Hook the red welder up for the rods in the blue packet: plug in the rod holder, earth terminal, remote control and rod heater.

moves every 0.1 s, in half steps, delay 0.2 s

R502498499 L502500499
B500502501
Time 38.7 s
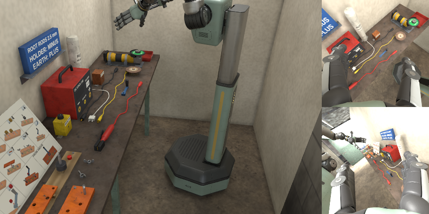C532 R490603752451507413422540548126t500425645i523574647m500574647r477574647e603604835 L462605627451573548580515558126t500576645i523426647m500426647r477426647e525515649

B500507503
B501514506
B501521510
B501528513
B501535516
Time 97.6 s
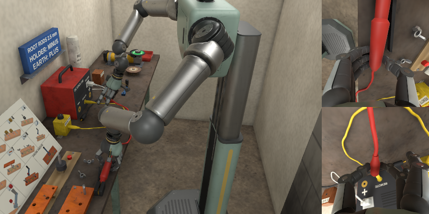C532 R432702592468595496467485407017t500481643i523578645m500515645r477578645e477590653 L449719484479597508402479504026t500523645i523480646m500480647r477481647e495619415

R442514469498464500500
R451526483498480500500
R457532497
R466532504
R474526506
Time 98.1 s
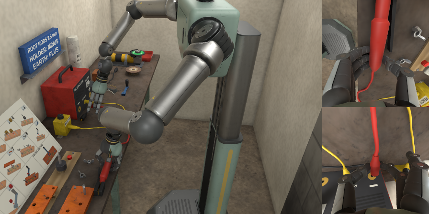C532 R414706581473595482505483402017t500481643i523578645m500515645r477578645e468591643 L449719484479597508402479504026t500523645i523480646m500480647r477481647e495619415

R485516502500500502500
R496506501
hold
hold
R496500501500508498500
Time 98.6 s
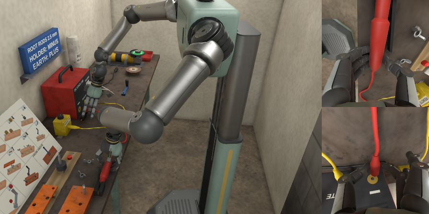C532 R408712581473594481505482402017t500481643i523578645m500515645r477578645e466595638 L449719484479597508402479504026t500523645i523480646m500480647r477481647e495619415

R489500501503514497500
R487500501502510499500
R485498502
R487498503
R487498503
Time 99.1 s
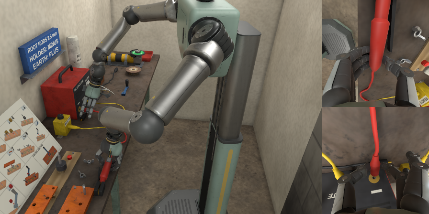C532 R405712582473595484499483401017t500481643i523578645m500515645r477578645e464595636 L449719484479597508402479504026t500523645i523480646m500480647r477481647e495619415

R489498503
R491498502
R491496502e492496490
R489496501
R487496501
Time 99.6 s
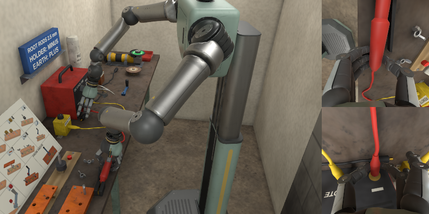C532 R402713582473595484498483401017t500481643i523578645m500516645r477578645e463596635 L449719484479597508402479504026t500523645i523480646m500480647r477481647e495619415

R485498502 L500498500
R483496504
R478494505
R472496505
R468496504
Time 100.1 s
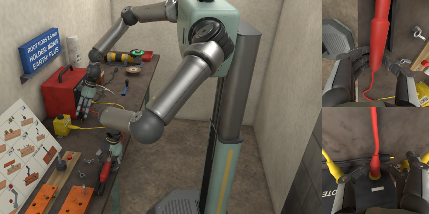C532 R400713582473595484499483401016t500482643i523578645m500516645r477578645e462596633 L449719483479597508402479504026t500523645i523480646m500480647r477481647e495619415

R466496504
R459496506
hold
R464496505
R485496502 Lm500514495r500510496
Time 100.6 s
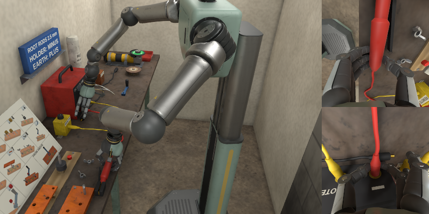C532 R399713583475596484499483401016t500482643i523578645m500516645r477578645e461596631 L450719483479597508402478504026t500523645i523480646m500480647r477481647e495619415

R504496499
R507498498
R507496498
Lt500477491i500513496r500511497
hold
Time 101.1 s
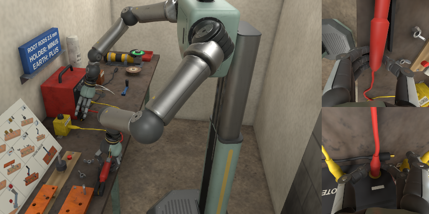C532 R399713583473595484498483401016t500482643i523578645m500516645r477578645e462596633 L448719484479598508402479504026t500523645i523480646m500480647r477481646e495619415

Lm500515495
hold
R504498499t500518492m500471485 L502500500t500488496i500506498m500507498r500506498
Rt500499500m500499500 Lt500499500i500501500m500500501r500501500
R504498499m500500501 Lt500501500i500499500m500499500r500499500
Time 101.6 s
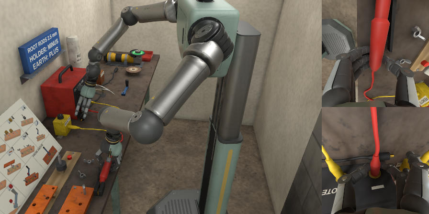C532 R399712583472595484498483401016t500482643i523578645m500516645r477578645e463596634 L449719483479597508402479504026t500523645i523480646m500480647r477481646e495619415

hold
Rt500501499m500500499 Lt500500499i500499500m500499500r500499500
Rt500500499m500500499 Li500498500m500499500r500498500
Rt500497500m500503499 Lt500504500i500494500m500494500r500494500
Rt500497500 L502498499t500508500i500490500m500492500r500491500
Rm500503500 Lt500507500i500489500m500492499
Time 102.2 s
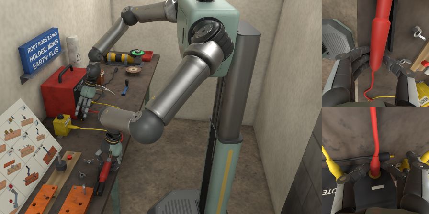C532 R400712582473595484498483401022t500479643i523578645m500518646r477578645e463596634 L449719484479597508402479504030t500526645i523479646m500478647r477479647e495619415

Rt500498501i500509495m500504501r500509495 Lt500503500i500490500m500494499
Rt500498501i500516491r500514492 Li500492501
Ri500517490r500517490 Lm500499500
Rt500499501i500515490m500502500r500513491 Lm500501500
Rt500499501i500510492r500511492 Lm500501501
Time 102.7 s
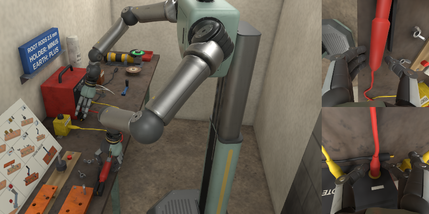C532 R400712582473595484498483401030t500475644i523585641m500523646r477585642e463596634 L449719483479597507402479504045t500532645i523470645m500469646r477470647e495619415

Rt500499501i500507494r500508494
Li500495502
Rr500502498
R506494500t500498500m500502500 L504492499t500504500i500491502m500496500r500496500
R513488497r500502498 L506476500i500490501
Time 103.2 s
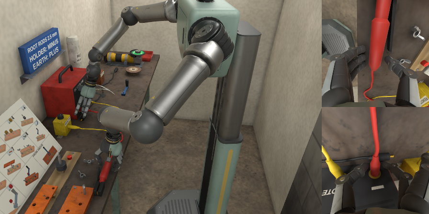C532 R400712582473595484498483401033t500474645i523601630m500525646r477602630e463596634 L449719483479598507402479504045t500532645i523469646m500469647r477470647e495619415

R519478497t500498500m500502500 L507452498i500494500m500497500
R528470495r500503497e503476513 L509432496i500502499
R534468496e504474516 L517428484i500505499
R536468495e510482519 L528432462501500502500
R541468492502504499500 L541448436
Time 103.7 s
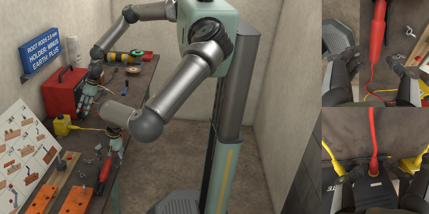C532 R403709582472595484498483401037t500472645i523602629m500527646r477600631e464593637 L450710483479597508402479504051t500535645i523461647m500466647r477467647e495615413

R549466488505510497500 L550470418501500504500
R555466485507514498500 L555482407501500504500
R557468486509516498500 L556486403501500504500
R555470487509516498500 L556486405501500504500
R555470487507514498500 L556486405501500504500
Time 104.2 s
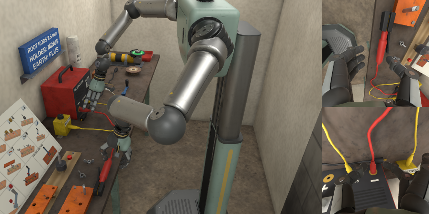C532 R415700580473596489492486401038t500472645i523602629m500527646r477600631e466588641 L461698465476597508403476504051t500535645i523465646m500466647r477467647e512604396

R557470488507514498500e486484482 L555484407500500506500
R557470488509516498500e479482476 L556484405500500506500
R557470488509516498500e480490474 L558486403501500504500
R555470487509516496500 L556486405501500504500
R548472490507514496500 L555484409501500504500
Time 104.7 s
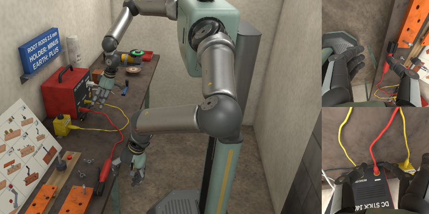C532 R430692576473596500478493403038t500472645i523602629m500527646r477600631e464585639 L475694439471595509404471504051t500536645i523465646m500466647r477467647e541587385

R539478492507510498500 L555484407500500506500
R528486497504506499500i500501500 L551486416
L541488436501500504500
L527492458
hold
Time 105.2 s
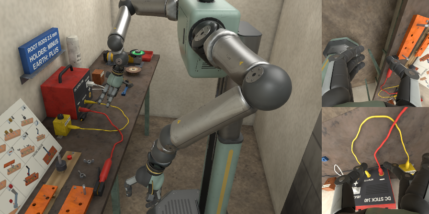C532 R442686573475597508467500405038t500472645i523602629m500527646r477600631e460583633 L489691414467594509406467504051t500536645i523465646m500466647r477467647e562568386

L502498499
R502500500
hold
B500496502
B499484507
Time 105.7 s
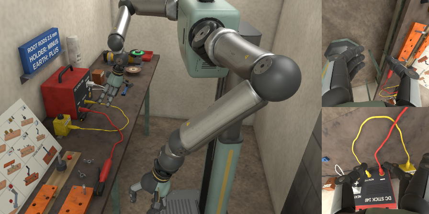C532 R442686574476597509467500406038t500472645i523603629m500527646r477600631e460583633 L492690409466594510406465504051t500536645i523465646m500466647r477467647e565564387

B498468515
B498455522
B498449525
B497449524
B497455521
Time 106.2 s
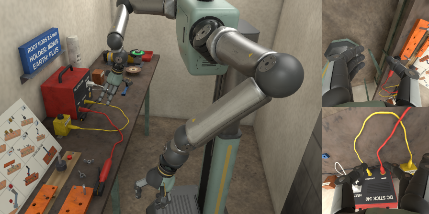C532 R440686580475597508471501404038t500472645i523603629m500527646r477600631e455583641 L497690417466594509406466500051t500536645i523465646m500466647r477467647e570564400

B498466517
B500483509
hold
hold
hold
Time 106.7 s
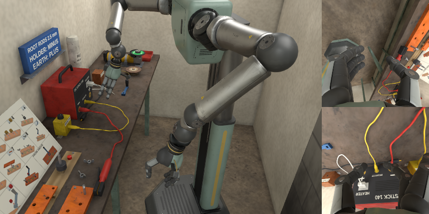C532 R435686595475597505478499402038t500472645i523603629m500527646r477600631e446583654 L504689437465594505406465493051t500536645i523465646m500466647r477467647e578565422

hold
hold
hold
hold
hold
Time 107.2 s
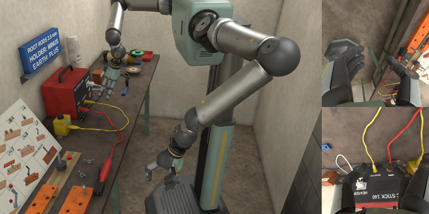C532 R435686593475597506478500403038t500472645i523603629m500527646r477600631e447583654 L504690434465594506406465493051t500536645i523465646m500466647r477467647e578564421

hold
R501496502
R502490523495508503500
R500482549492516508500
R496474580487522511500
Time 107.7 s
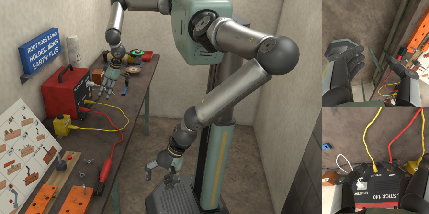C532 R435686593475597506478500403038t500472645i523603629m500527646r477600631e447583654 L503690434465594506406466493051t500536645i523465646m500466647r477467647e578564421

R495472598482526512500
R496472604483530510500
R497476607485530509500
R495482606488530505500
R493490608494530500500
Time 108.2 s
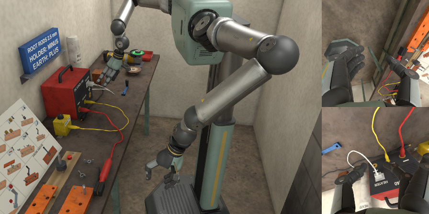C532 R434679614467595500458486410038t500472645i523603629m500527646r477600631e465581680 L504690435465594506406465493051t500536645i523465646m500466647r477467647e578564421

R491498605499528498500
R491504605501526494500
R492510603506526491500
R491512605509528488500
R491514605514528487500
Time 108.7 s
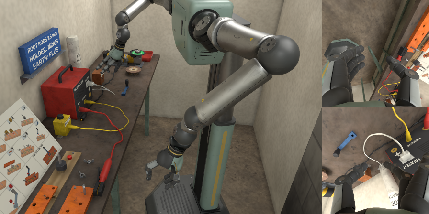C532 R431677642468595504436482425038t500472645i523603629m500527646r477600631e490580698 L504690435465594506406465493051t500536645i523465646m500466647r477467647e578565421

R492514603516526486500e485494496
R492514603518526486500
R490514605518526488500
R494520604519526489500
R494522604518526492500
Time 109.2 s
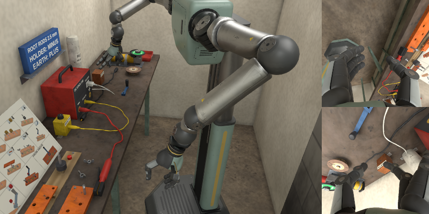C532 R428681671483596522418498443038t500472645i523603629m500527646r477600631e490579698 L503690435465594506406465493051t500536645i523465646m500466647r477467647e578564421

R492528601516526496500
R492534601513526499500
R493538597508526502500e478508488
R496544596505528505500
R493546593501528511500
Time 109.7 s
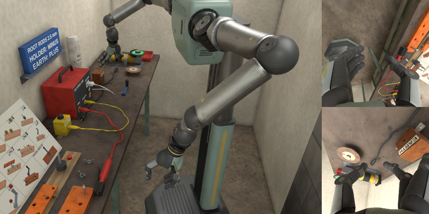C532 R426689699497592538407511466038t500472645i523603629m500527646r477600631e485581695 L503690435465594506406466493051t500536645i523465646m500466647r477467647e578564421

R497552592498528514500
R496552586494526515500
R497554578492526514500
R498550549493520513500
R500540523496514509500
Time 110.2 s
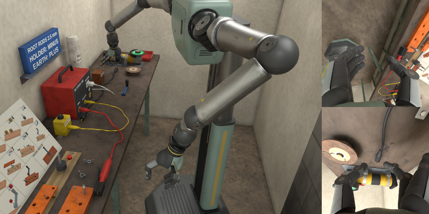C532 R424702724500592538400503491038t500472645i523603629m500527646r477600631e480587692 L503690435465594506406466493051t500536645i523465646m500466647r477467647e578564421

R501520504
R502504499
hold
hold
R488508507500498502500
